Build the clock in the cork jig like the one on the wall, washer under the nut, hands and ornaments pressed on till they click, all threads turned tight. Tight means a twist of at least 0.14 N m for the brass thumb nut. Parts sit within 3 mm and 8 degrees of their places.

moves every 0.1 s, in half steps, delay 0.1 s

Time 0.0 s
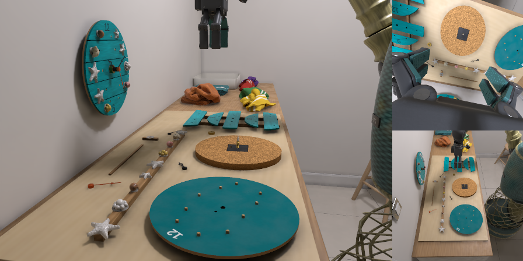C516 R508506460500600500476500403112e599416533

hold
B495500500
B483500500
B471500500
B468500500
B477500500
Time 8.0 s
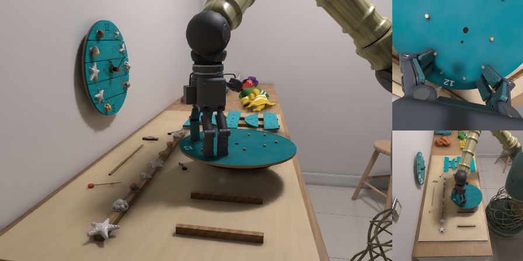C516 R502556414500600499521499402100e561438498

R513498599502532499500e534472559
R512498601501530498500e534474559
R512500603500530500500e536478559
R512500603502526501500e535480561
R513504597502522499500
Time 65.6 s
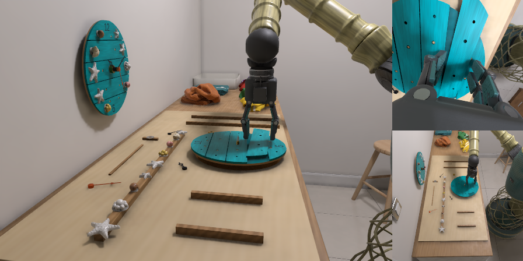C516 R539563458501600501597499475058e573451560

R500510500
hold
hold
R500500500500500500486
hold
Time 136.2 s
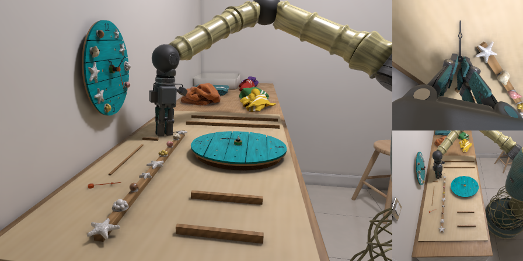C516 R468572499494600497538500407011e563473568

hold
R501484498
R501466498e511490505
R506438493500494500500e517482507
R516422488500484500500e521474506
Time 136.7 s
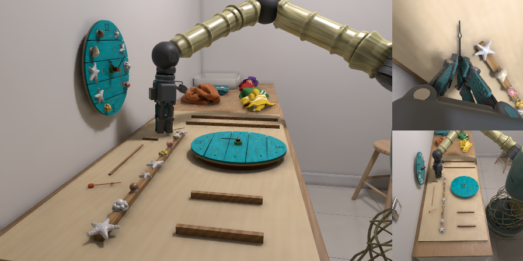C516 R468569499494600497537500407011e564472569

R534428472502468501500e523474508
R555452457502454499500e518484509
R564478449501444498500e512494509
R568494448501438496500e506500508
R566500447501436498500e502504507
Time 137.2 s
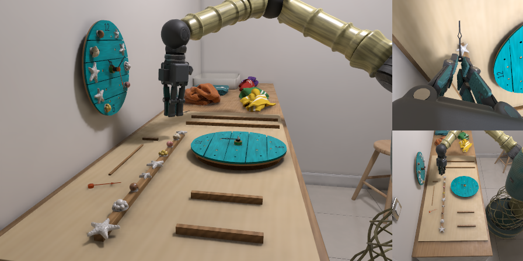C516 R479554491495600496565501424011e569467571

R566500447501434498500e501506504
R565500449501430498500e498506501
R563500451502430499500e496506499
R562500453502430499500e493506496
R563502451501430498500e491506494
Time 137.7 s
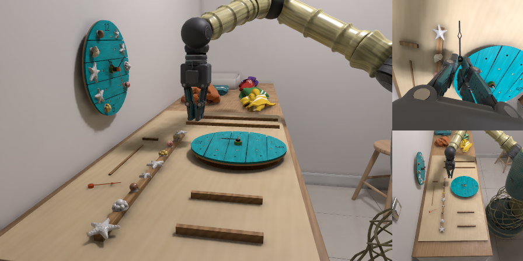C516 R496554477498600496597501477011e570468572

R563500451501432498500e490504491
R564500449502432499500e489502489
R566498447502434501500e487500486
R568500448500438500500e488498484
R568500446500442500500e487496480
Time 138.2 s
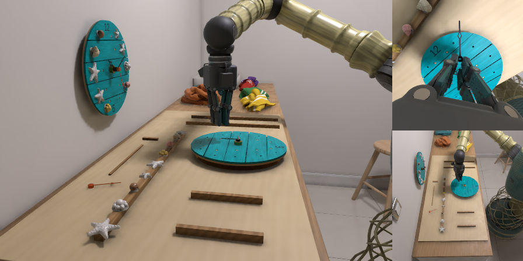C516 R514554464500600499592500540011e567469569

R568504446500448500500e484496475
R558510453501462498500e483498477
R544514466501476498500e485500479
R524514482
R508510494
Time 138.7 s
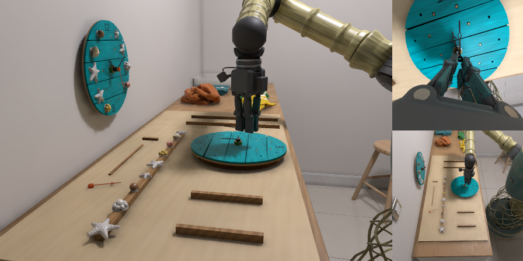C516 R530556451501600500568500574011e563467563

R502506499
hold
hold
hold
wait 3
R489502501499496502500
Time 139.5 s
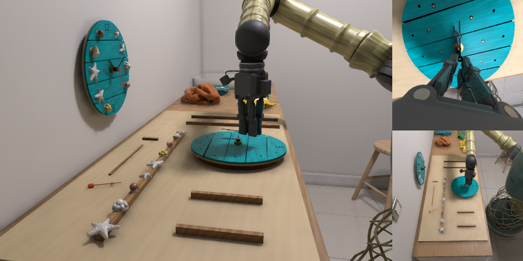C516 R531558451501600500567500574011e562468563

R480502505501492502500
R482502505502494501500
R486502505
R493508502
R498514499
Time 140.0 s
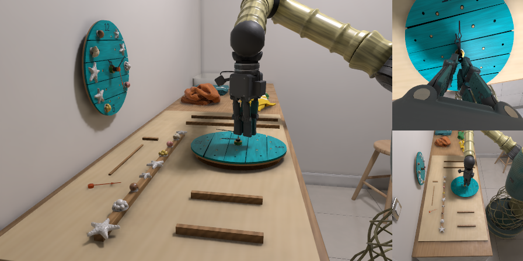C516 R527558452500600500564500577011e562468563

R501514498
R501510498
hold
R500502500
hold
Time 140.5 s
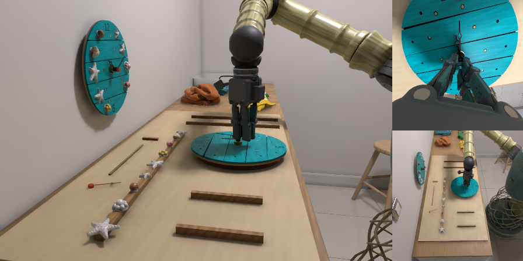C516 R527561452500600500564500577011e561469562

hold
R500502500e497510503
R500506500e497510503
R500510500
R501510498
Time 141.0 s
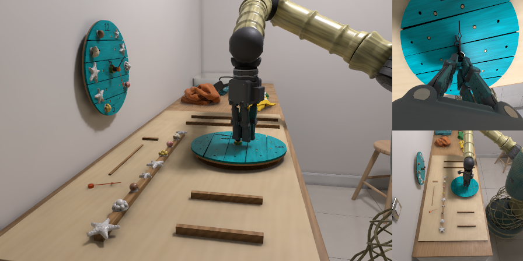C516 R527562452500600500564500577011e561470563

R501514498
R500516500
hold
R500514500
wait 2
R500508500
R500500500499498498510
hold
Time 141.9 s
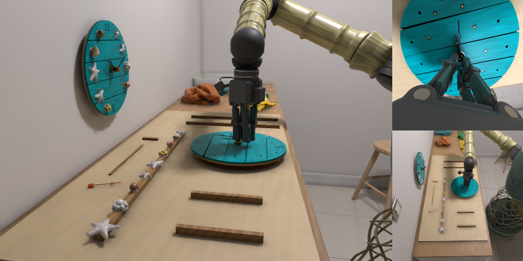C516 R527562452499600501564500576011e561470562

hold
R501498498
R501496498
R500484500
R498470499
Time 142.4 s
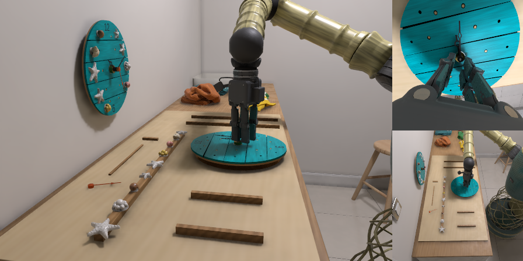C516 R527562452500600500564500577021e561470562

R495464497500502500500
R484468490500506500500e500492494
R457478476500520500500e484494473
R427488464500534500500e470492449
R415496454500544500500e465490437
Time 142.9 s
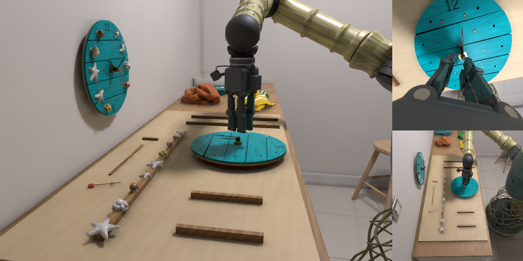C516 R523554449500600500569500572021e561467560

R413502454500550500500e465492430
R413504456501556502500e467494429
R414504456501560502500e469496430
R416504457499562502500e471496430
R418504459499564502500e474496429
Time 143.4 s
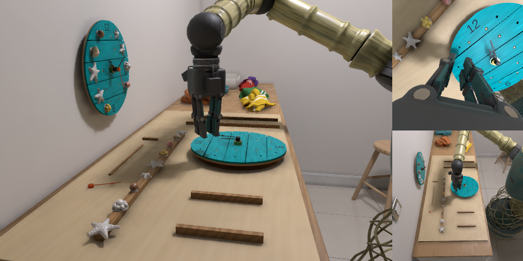C516 R500554438501600500594499533021e552466542

R420504460499566502500e476496427
R420502458499568502500e477500425
R420502458501568502500e477504423
R420504460501566502503e478508421
R420504460499566502500e478512421
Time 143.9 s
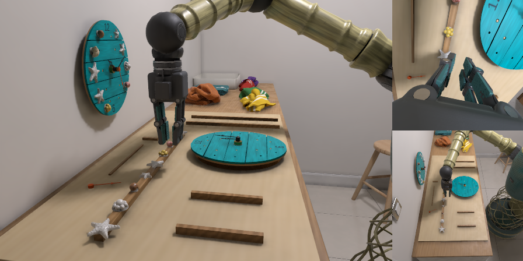C516 R478555426501600500596499473021e545466522

R418504459499566502500e479516418
R418504459501566502500e480522414
R416504457501564502500e478532411
R414504456501560502500e480540406
R414506456501558502500e481550402
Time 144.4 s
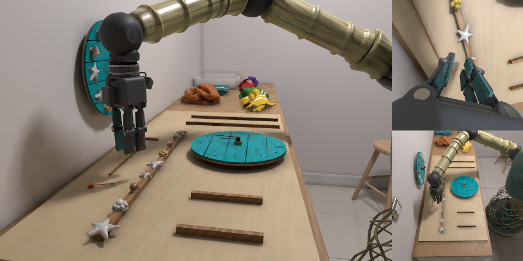C516 R456556415501600500564499423024e539472499

R414512456499554502500
R418522459499546502500
R440538469501536502500
R468550481501524504500
R485540494501512504500
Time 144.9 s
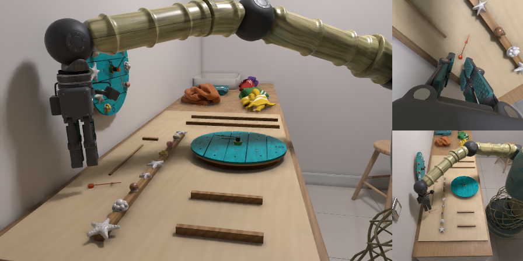C516 R436561404502600500524500403024e534490472

R496522501
R500508500
R500502500
R499500502
hold
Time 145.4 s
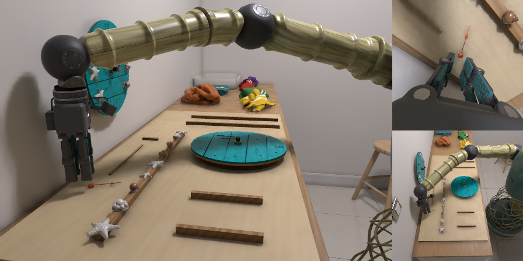C516 R434567404500600500519500402024e533493470

hold
hold
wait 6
R502510499500498500500
R501522496
R501528496500498500500
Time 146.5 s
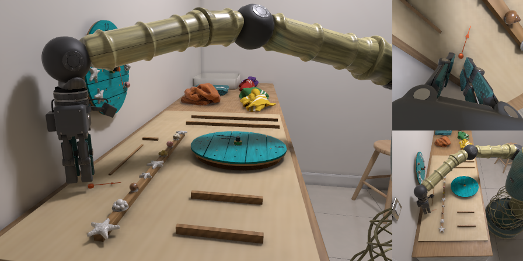C516 R434568404500600500520500402024e533493470

R501526498500498500500
R502518501
R500510500
hold
hold
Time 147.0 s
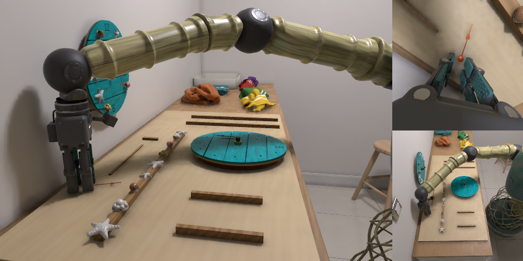C516 R434573403500600500521500402024e533496470

hold
R500504500500500500483
hold
hold
hold
hold
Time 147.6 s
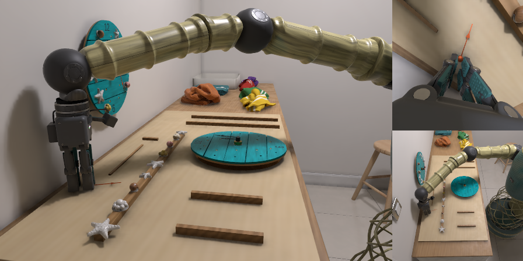C516 R434573403500600500521500402011e533496470

hold
R500486500
R500466500500498500500e503488503
R505434503500494500500e507470512
R516418509500486500500e510450523
R540426521500472500500e514426557
R566450532501458498500e516420587
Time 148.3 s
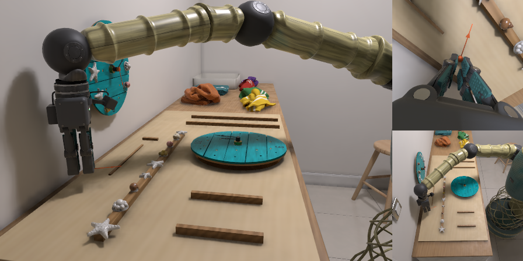C516 R435561404500600500526500403011e534489473

R578474542499448498500
R584492543499442498500
R582500543501438498500
R580500540501436498500e515472589
R578500540501432498500e514482587
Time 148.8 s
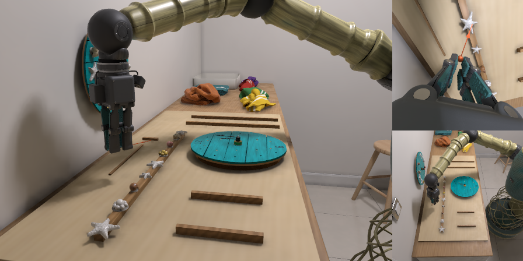C516 R455554414499600500568501426011e539471498

R576502541501430498500e517486583
R574500539501430498500e516490579
R575502537501430496500e517496577
R575502539501430496500e518498573
R575502539501428498500e520502574
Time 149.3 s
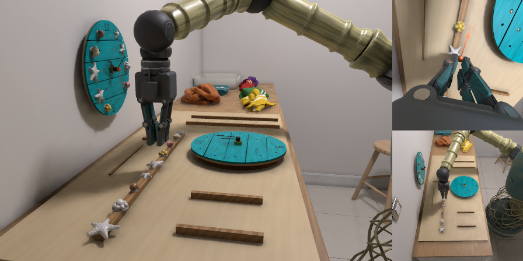C516 R475554425499600500598501481011e544466520

R575500539499428498500e520504572
R575500539501430498500e520508572
R573502538501430498500
R575502539501430498500
R576500539501432498500e524510564
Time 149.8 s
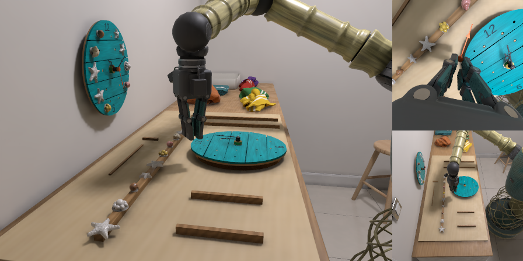C516 R495554435499600500589501545011e550467539

R578500540501434498500e524514564
R578502540501438498500e526516565
R580500540501440498500e528514564
R584500543501444498500e532514565
R584502543501450498500e533512561
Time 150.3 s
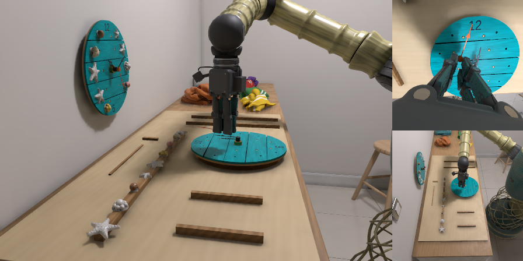C516 R516554446499600500548501588011e557470557

R571510538501464498500e528514549
R553516527501476498500e520512534
R529518514e508510517
R511512505e500506506
hold
